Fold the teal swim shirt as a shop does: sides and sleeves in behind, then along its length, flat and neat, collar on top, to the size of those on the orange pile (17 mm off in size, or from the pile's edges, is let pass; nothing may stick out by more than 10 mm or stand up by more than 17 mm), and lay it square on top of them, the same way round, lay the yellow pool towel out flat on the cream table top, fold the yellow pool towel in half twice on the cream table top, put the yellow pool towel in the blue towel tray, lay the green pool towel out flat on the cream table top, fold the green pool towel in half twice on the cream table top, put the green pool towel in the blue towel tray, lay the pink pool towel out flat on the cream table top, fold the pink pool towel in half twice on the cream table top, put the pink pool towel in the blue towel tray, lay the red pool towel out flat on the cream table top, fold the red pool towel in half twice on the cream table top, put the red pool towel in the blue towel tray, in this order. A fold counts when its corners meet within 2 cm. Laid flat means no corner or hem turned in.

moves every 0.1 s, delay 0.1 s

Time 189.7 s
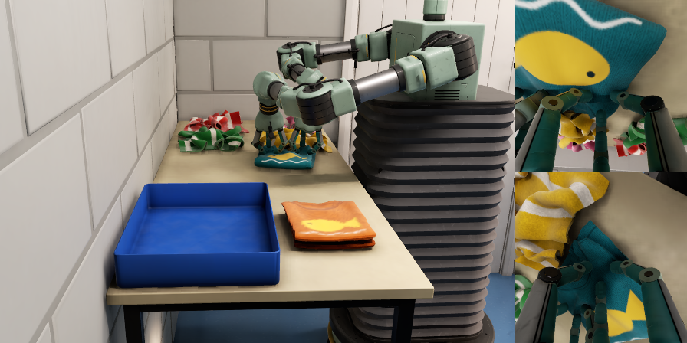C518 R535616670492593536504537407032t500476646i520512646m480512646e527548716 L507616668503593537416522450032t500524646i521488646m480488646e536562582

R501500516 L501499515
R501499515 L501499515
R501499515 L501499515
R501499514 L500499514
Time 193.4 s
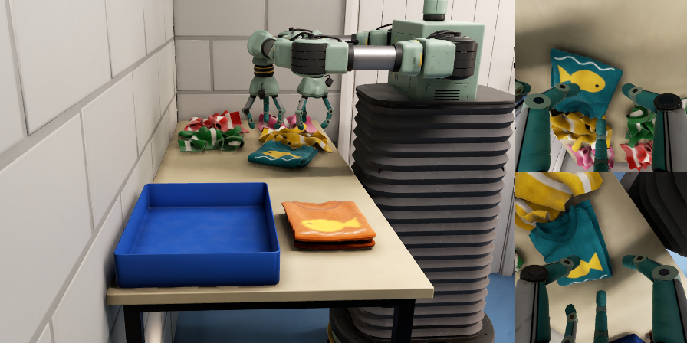C518 R538591655496600508536509407070t500457647i537522646m463522646e527537720 L503591655503600509408506460070t500543647i537478647m463479646e531533587

R499491457495487497500 L493491469494508502500
R498493460496488498500 L494493471495508502500
R498494463496488498500 L494494474496507501500
R498496468497490499500 L495496477497507501500
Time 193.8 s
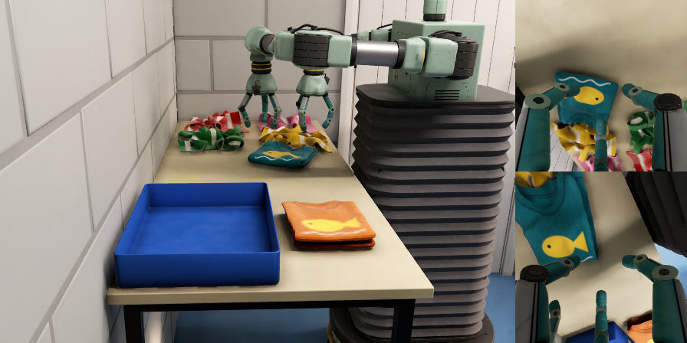C518 R537589642499600503549503413070t500457647i537522646m463522646e525536709 L500589645501600502405502468070t500543647i537478647m463479646e531528582

R499497473497491499500 L496497481498506501500
R500498482
L500498494
L501498498
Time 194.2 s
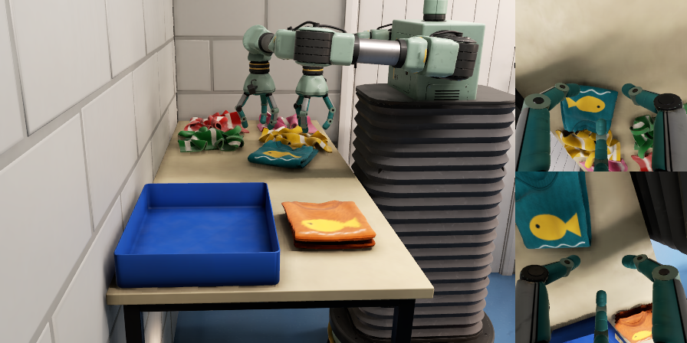C518 R536588633500600500557500418070t500457647i537522646m463522646e525536702 L498588640501600500403501474070t500543647i537478647m463479646e532526578

hold
R501499500500500500500
hold
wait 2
R501499501
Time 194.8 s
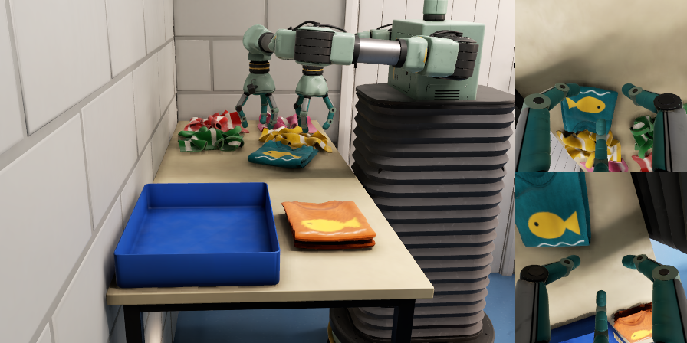C518 R536588633500600500557500418070t500457647i537522646m463522646e525536701 L498588639501600500403501474070t500543647i537478647m463479646e532526578

L501499501
hold
R501498501
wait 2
R502498506 L501499500t500492500i493504500m507504500
R503497512 L501500500t500488500i490506500m510506500
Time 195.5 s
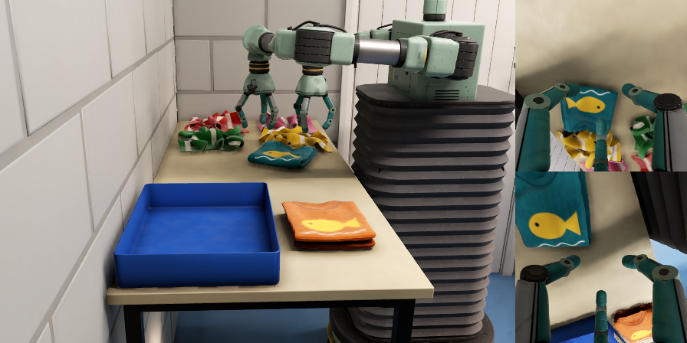C518 R536588633500600500557500418070t500457647i537522646m463522646e525536702 L498588640501600500403501474070t500543647i537478647m463479646e532526578

R503496520500499500500 L501502500499501500500i490506500m510506500
R504495525 L502503501t500491498i489507497m511506497
R504494530 L503504501t500498500i498501500m502501500
R505494533500499500500 L503505501500501500500t500491498i490506497m510505497
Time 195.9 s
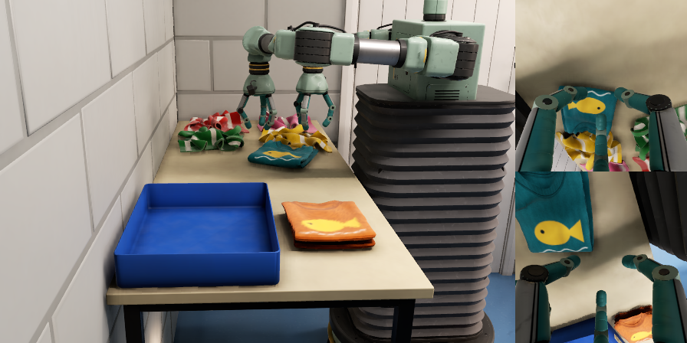C518 R537587639500600500558500418070t500457647i537522646m463522646e525535707 L498589640501600499403501475043t500530646i525485646m475486645e532526578

R505493536500498500500 L504506500500502500500t500482494i480512491m520511491
R505493539 L504508500t500502501i502499501m498499501
R504492542500498500500 L505509500500502500500
R503492544501498500500 L505510500500502500500t500512504
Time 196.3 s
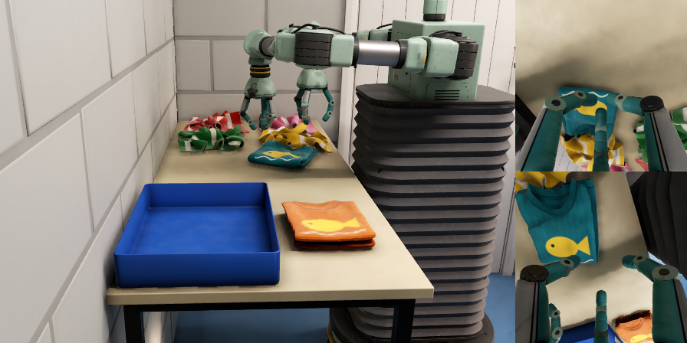C518 R538585651500600499559499419070t500457647i537522646m463522646e527534718 L499591640501600499403501477024t500522644i516491643m484491643e532528578

R501492545501498500500 L506511500501503500500
R500492546501497500500 L507511501e500515497
R499492548500497500500 L509513502502503500500
R498491550500497500500 L511514504503503499500
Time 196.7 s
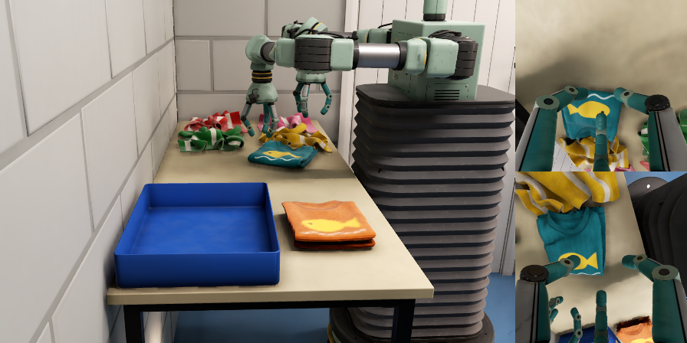C518 R538583665500600500561500421070t500457647i537522646m463522646e531532732 L501595640501600500402501479045t500530647i526485647m474485646e532530577

R497491552500497500500 L514516506505504498500
R496490553500496500500 L516517508507504498500
R496490552501496500500 L517517510509504497500
R497491550501496500500 L517518510509503497500
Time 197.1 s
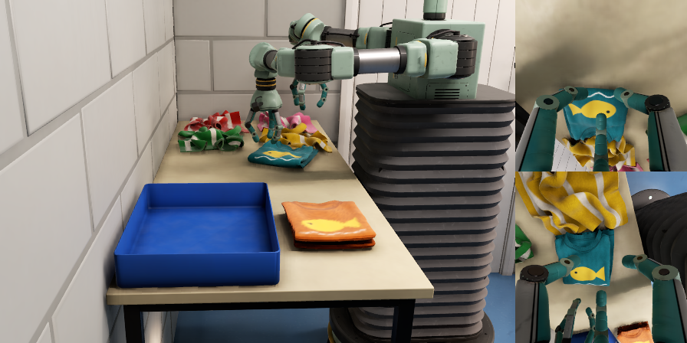C518 R537581682500600499564499423070t500457647i537522646m463522646e540529749 L505601642503600505401504484045t500530647i526485647m474485646e532536576

R497492546501497500500 L515518508508503497500
R498493541500497500500 L513518507507502498500
R498495536500497500500 L510518505505502498500
R498496530500497500500 L506518502
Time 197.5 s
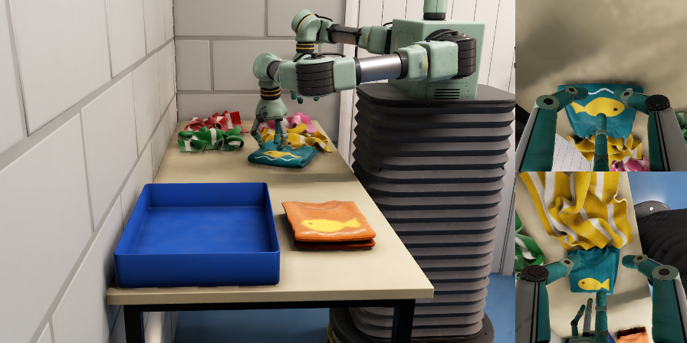C518 R536578697500600499567499426070t500457647i537522646m463522646e551527763 L509607646506599514401508487045t500530647i526485647m474485646e533544573

R497498526 L503517500
R496498522501498500500 L502517499501500500500
R496499518501498500500 L501516499
R495498515 L501514499
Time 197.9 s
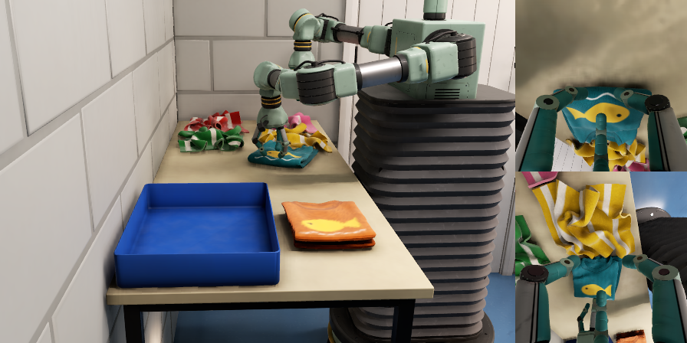C518 R534578705500600499569499427070t500457647i537522646m463522646e559527770 L510613646507599515401509488045t500530647i526485647m474485646e534548573

R496499512 L501513499
R496498510500499500500 L501512499
R497499508 L501510500
R497498505500499500500 L501508499
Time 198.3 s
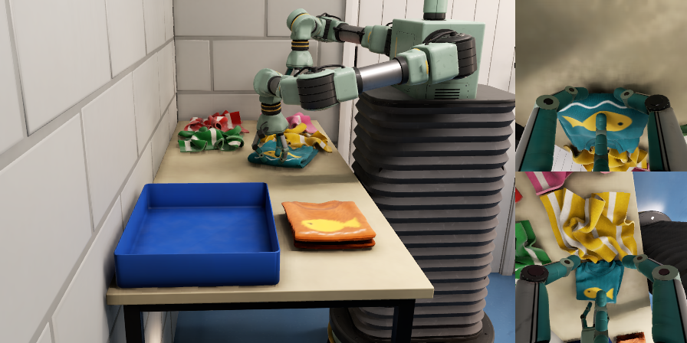C518 R533578710500600500570499428070t500457647i537522646m463522646e562527773 L510617646507598516401509488045t500530647i526485647m474485646e534552573

hold
hold
R501499500 L501500499
hold
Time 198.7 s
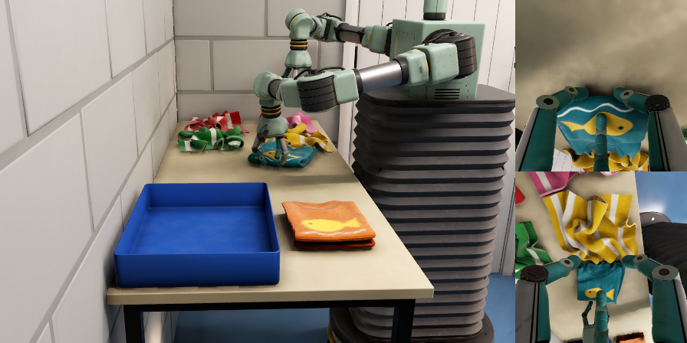C518 R532578711501600500570499429070t500457647i537522646m463522646e563526773 L510619646507598516401509488045t500530647i526485647m474485646e535553573

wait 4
R501498498
hold
hold
R501498498
hold
hold
hold
L501500499
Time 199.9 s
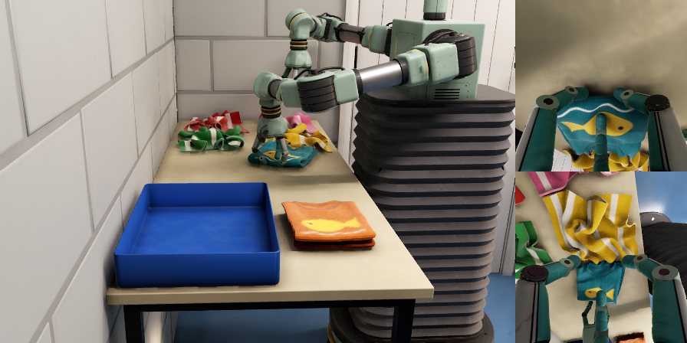C518 R532578711501600500570499429070t500457647i537522646m463522646e563526773 L510619646507598516401509488045t500530647i526485647m474485646e535553573

L502501500
L502502500
L502502500
hold
L501501499
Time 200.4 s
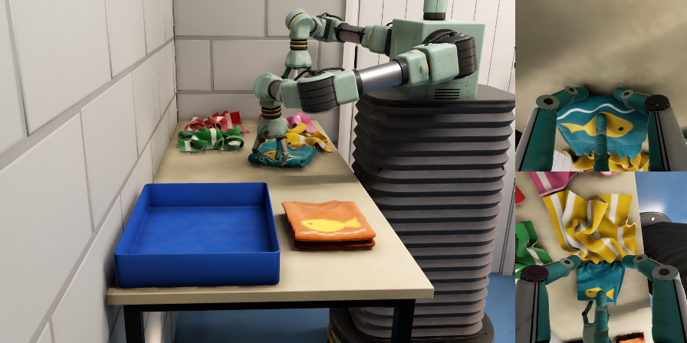C518 R532578711501600500570499429070t500457647i537522646m463522646e563526773 L510620646507598516401509488045t500530647i526485647m474485646e535554573

L501501499
L501502500
L501502500
hold
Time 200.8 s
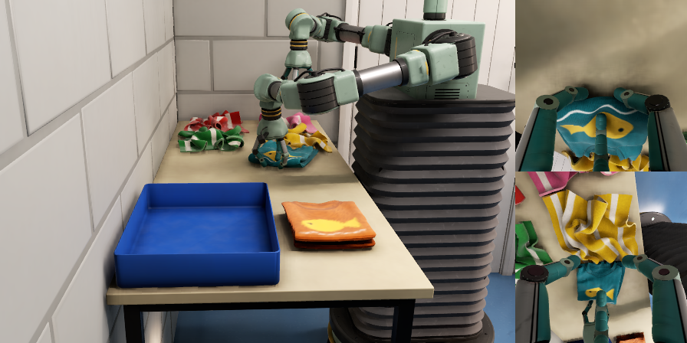C518 R532578711501600500570499429070t500457647i537522646m463522646e563526773 L510621646507598516401509488045t500530647i526485647m474485646e535554573

hold
Lt500496500i496502500m503501500
Lt500495500m504502500
Lt500495500i496502500
Lt500495500i496502500m503502500
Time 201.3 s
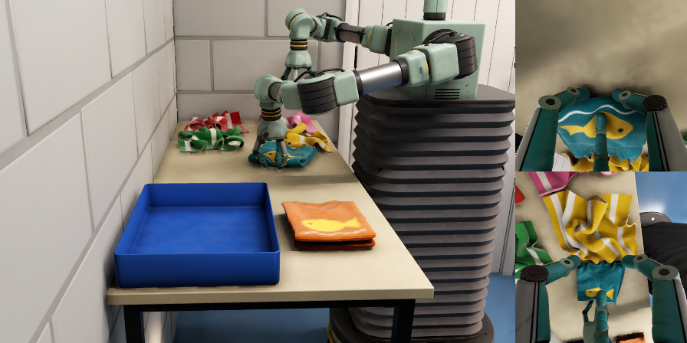C518 R532578711501600500570499429070t500457647i537522646m463522646e563526773 L510621647507599516401509488039t500526647i524486647m476486646e535554573

L502500499t500495500i496502500m504502500
Lt500495500i496502500m504502500
Lt500495500i496503500m504502500
L501500499t500495500i496503500m504503500
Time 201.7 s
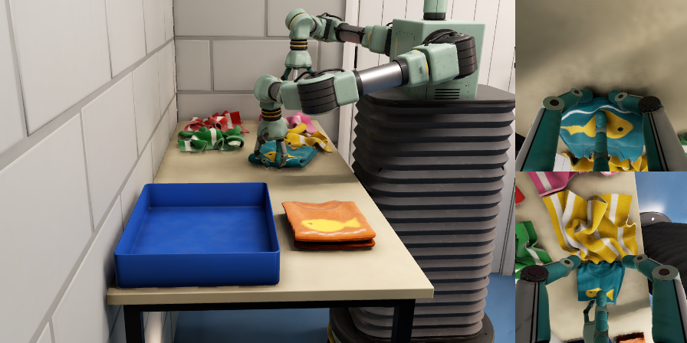C518 R532578711501600500570499429070t500457647i537522646m463522646e563526773 L510621647507598516401509488030t500521647i520489647m479487647e535554573

Lt500495500i496503500m504503500
Lt500495500i495502500m505503500
Lt500495500i495502500m505503500
Lt500495500i495502500m505503500
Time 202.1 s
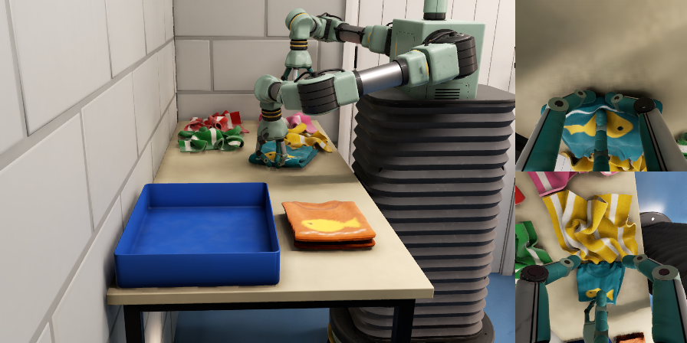C518 R532578711501600500570499429070t500457647i537522646m463522646e563526773 L510621647507598516401509488020t500515647i515491647m481489647e535555573

Lt500495500i495503500m506503499
Lt500495500i495503500m506504499
Lt500495500i495503500m502501499
Lt500495500i494503499
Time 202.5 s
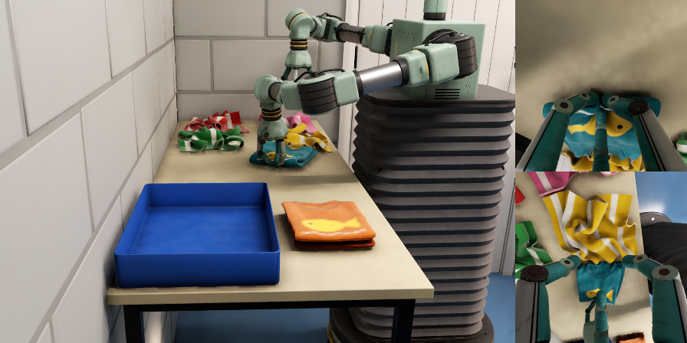C518 R532578711501600500570499429070t500457647i537522646m463522646e563526773 L510621647507598516401509488011t500509647i511494647m484491648e535555573

Lt500494500i494504499
Lt500493499i493504499
Lt500493499i497502499
Lt500484491i481512487m518511490
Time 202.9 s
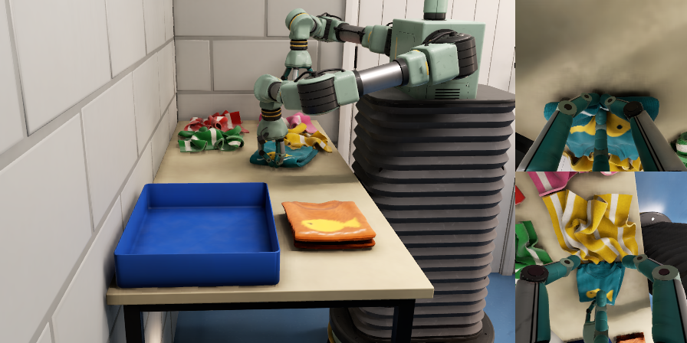C518 R532578710501600500570499429070t500457647i537522646m463522646e563526773 L510621647507598516401509488009t500507649i509494649m483490647e535554573

Lt500472480i467520471m533519477
Lt500464470i458526455m540523464
L501499500t500465471i459526456m536521466
Lt500466472m536521467
L501499499
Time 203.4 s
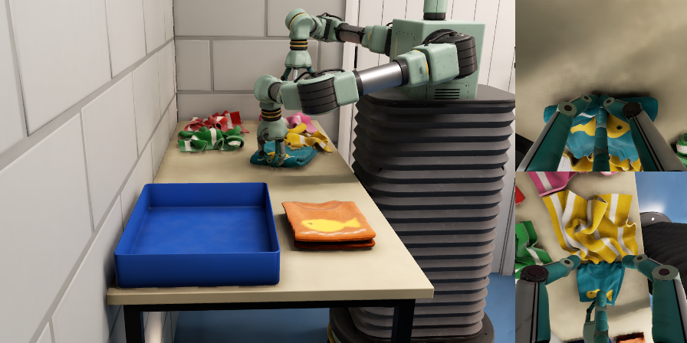C518 R532578710501600500570499429070t500457647i537522646m463522646e563526773 L510621647507598516401509488002t500504647i506493648m489494644e535555573

Lt500468475i463525461m534519471
L501500499t500473480i468522470m528516478
Lt500478486i474519479m522513486
Lt500480488i476518481m520511488
Lt500477485i472520477m524513484
Lt500474482i469522472m527515480
Lt500471479i466524467m530517476
Lt500468475i463525461m533519471
Lt500466472i461526457m536520467
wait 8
L501498498501500500500
L500495496503499499500
L498492494505498499500
L497490491507497498500t500468475i463525461m534519471
